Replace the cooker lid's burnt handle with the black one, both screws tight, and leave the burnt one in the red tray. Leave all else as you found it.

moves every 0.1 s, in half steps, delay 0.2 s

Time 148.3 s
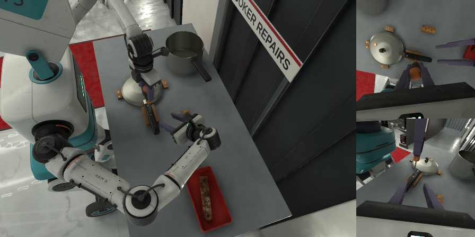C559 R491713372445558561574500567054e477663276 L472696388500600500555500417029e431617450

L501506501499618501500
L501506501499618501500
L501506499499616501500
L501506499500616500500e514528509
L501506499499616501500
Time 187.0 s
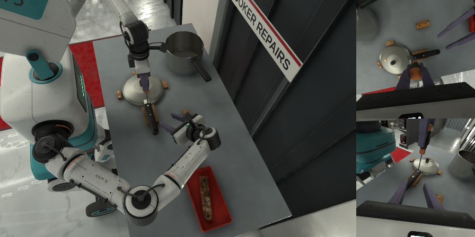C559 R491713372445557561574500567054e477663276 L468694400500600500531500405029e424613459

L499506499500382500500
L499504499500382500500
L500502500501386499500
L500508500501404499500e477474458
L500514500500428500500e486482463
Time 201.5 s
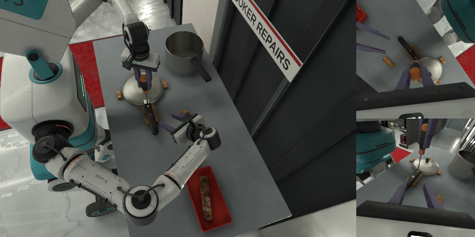C559 R491713372445557561574500567054e477663276 L468694400500600500401500513029e432629466

L500498500500382500500
L500498500500382500500e480464486
L500500500501382499500
L500500500501384499500
L500500500500384500500
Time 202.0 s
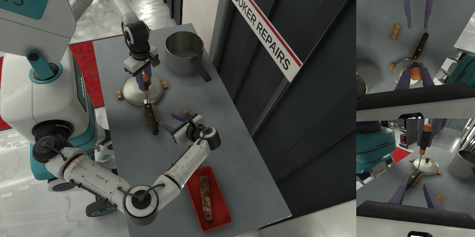C559 R491713372445557561574500568054e477663276 L468694400500600500445500416029e428620463

L500498500500382500500e475464474
L500498500500382500500
L500498500500382500500
L499500501500382500500e473462465
L499500501500382500500
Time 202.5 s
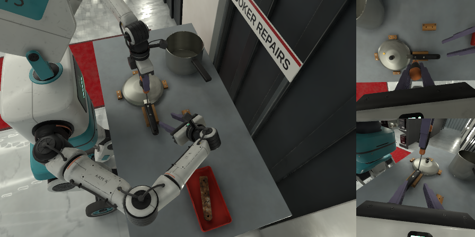C559 R491714372445557561574500568054e477663276 L468694400500600500542500409029e422610456

L499502499500384500500
L500506500500386500500
L500504500501404501500e489486475
L500500500501426501500
L500500500500458500500
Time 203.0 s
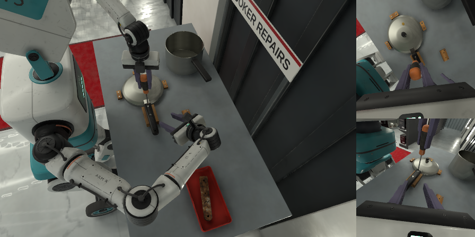C559 R491713372445557561574500568054e477663276 L468695400500600500600500506029e414601446

hold
hold
hold
L499508501
L499514501500508500500
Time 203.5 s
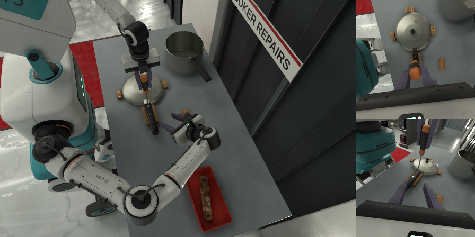C559 R491713372445557561574500568054e477663276 L468695400500600500595500532029e413600443

L501512501500548500500
L500504500500590500500
L501504501500610500500
L501504501500614500500
L501504501500614500500
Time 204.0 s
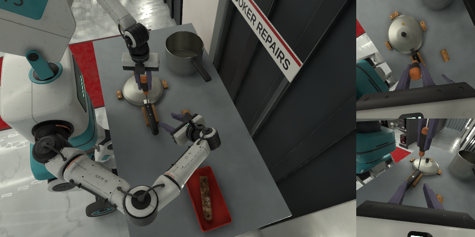C559 R491713372445558561574500567054e477663276 L468696400500600500599500487029e416603447

L501504501500614500500
L501504501500616500500
L501504501500616500500
L503504503499614501500
L503504503499614501500e520534523
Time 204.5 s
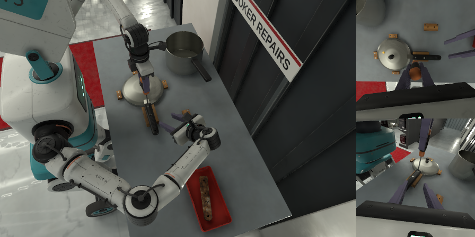C559 R491713372445558561574500567054e477663276 L468696400500600501535501406029e423612457

L503506500500616500500
L501506499500616500500
L503506500499614499500
L501506501497614500500e513532516
L503506500497614500500
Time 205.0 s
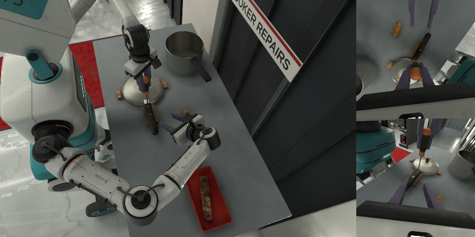C559 R491713372445558561574499567054e477663276 L468696400499600501434500425029e429622463

L501506499500614500500
L501506499500616500500
L500506500497616500500e513530510
L500506500497614500500
L500506500497614500500
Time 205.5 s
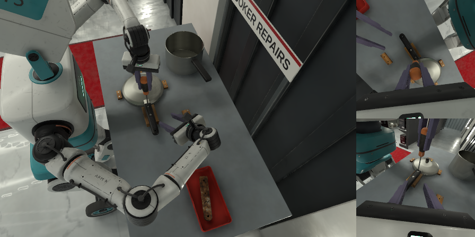C559 R491713372445558561574500567054e477663276 L468697400500600501403499523029e433630465

L501506499499616501500
L501504499499608501500e508522503
L499494499500568500500
L499482499499516499500
L500482500500454500500
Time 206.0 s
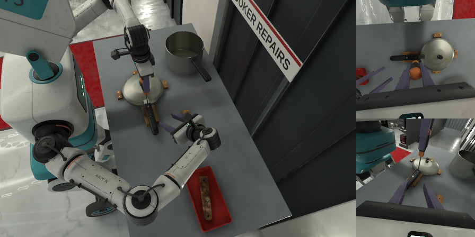C559 R491714372445558561574500567054e477663276 L468697400500600501467499594029e436637467

L501492501500406500500
L500500500500386500500
L500500500500384500500
L500498500499384499500e484468496
L501500499499382499500
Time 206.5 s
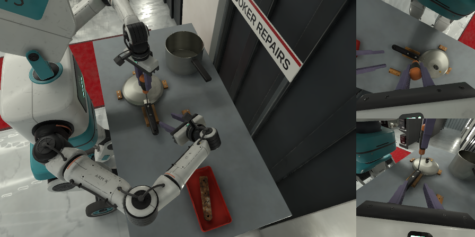C559 R491713372445557561574500567054e477663276 L468694400500600500416500555029e434633466

L500500500500382500500
L500500500500382500500e483466489
L501498501500382500500
L499498501500382500500
L500500500500382500500e479464484
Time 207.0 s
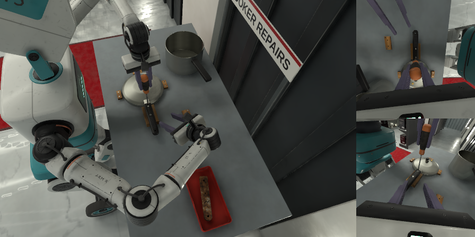C559 R491714372445557561574500567054e477663276 L468694400500600500414500449029e430625464

L500500500501382499500
L500498500501382499500
L499500501500384500500
L499500501500384500500
L499500499500382500500e475462469
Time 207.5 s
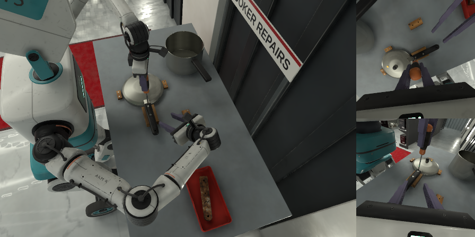C559 R491713372445557561574500568054e477663276 L468694400500600500509500400029e425615460

L499502499501382499500
L500506500501382499500
L500504500500382500500
L500502500500386500500
L500508500500404500500
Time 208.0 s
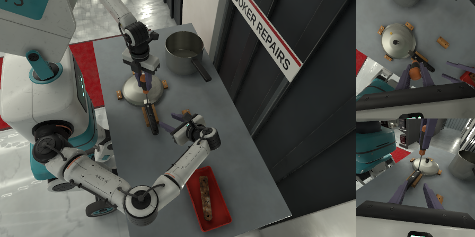C559 R491713372445557561574500568054e477663276 L468695400500600500594500465029e418606452

L500514500500426500500
L500510500500460500500
L500506500501488499500
hold
hold
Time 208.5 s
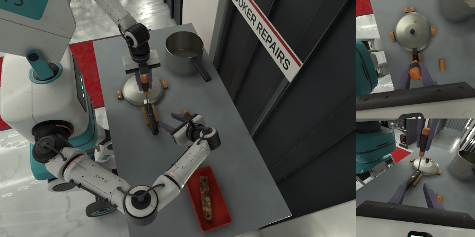C559 R491713372445558561574500568054e477663276 L468697400500600500595500531029e414601444

L501506501500548500500
L500506503500598500500e520522537
L500506503500616500500
L501506501500616500500
L501506501500616500500
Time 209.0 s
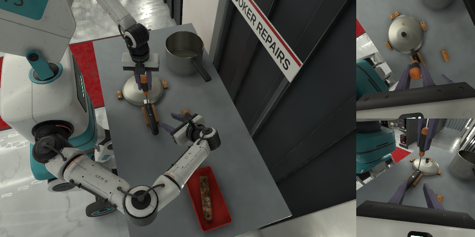C559 R491713372445558561574500567054e477663276 L468697400500600500599500487029e416603447

L503506503499616501500
L503506503499616501500
L501504501500616500500e523534528
L501504501500616500500
L501504501500618500500
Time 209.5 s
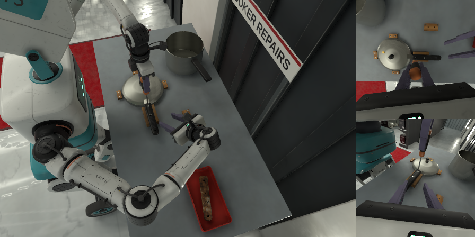C559 R491713372445558561574500567054e477663276 L468697400500600500536501407029e423612457

L503504500500618500500e518536521
L503504500499616501500
L503504500499616501500
L501504501497616500500e516534518
L501504501497616500500
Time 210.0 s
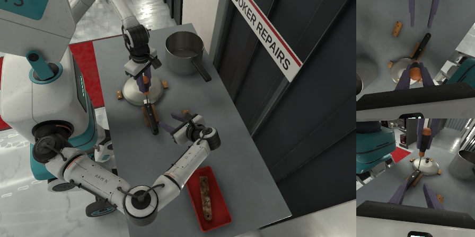C559 R491713372445558561574500567054e477663276 L468697400500600501434501425029e429621462

L501504499499616499500
L501504499500616500500
L503504500499616501500e513530510
L501504501499616501500
L500504500499616501500
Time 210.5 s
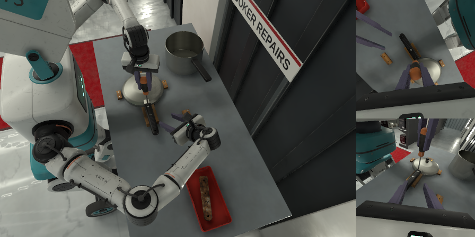C559 R491713372445558561574500567054e477663276 L468697400500600501403500522029e433630465

L500504500499618501500
L500504500499610501500e508524506
L500504500499570501500
L500504500499530501500
hold
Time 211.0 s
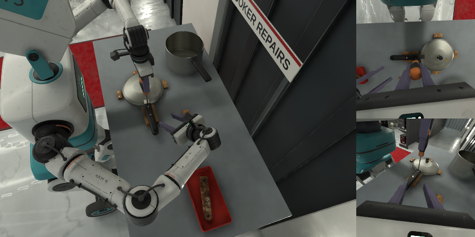C559 R491713372445558561574500567054e477663276 L468697400500600501465499594029e436636467

hold
hold
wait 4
L500504500499544501500
L500504500499582501500
L500504500499596501500
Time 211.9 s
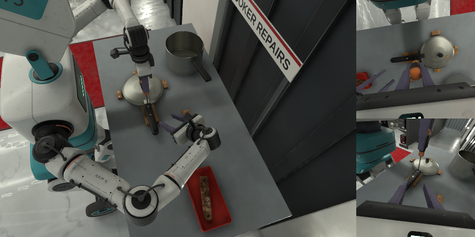C559 R491713372445557561574500567054e477663276 L468697400500600501474499596029e436637467

L500504500500600500500
L500504500500600500500
L500504500499594501500e506520503
L501504501499562501500
L500504500500528500500
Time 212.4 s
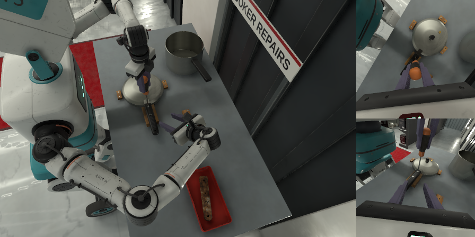C559 R491713372445558561574500567054e477663276 L468697400500600501554499584029e438643467

L500504500500514500500
hold
hold
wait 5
L500504500500500500500
L500504500500492500500
